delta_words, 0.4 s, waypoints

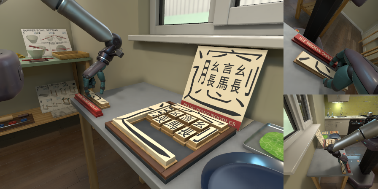R -207 249 703, 0 100 0, -80 0 -60, 26, tips 15 18 124, 15 75 126, 7 44 75, -10 40 66, -22 39 60. Base. Camera 288, 0 35 94, 100 1 0

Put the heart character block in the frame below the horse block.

R right 1 down 15 near 1 close 13t500509500i500489500m500500500r500500500l501499500 B500501500
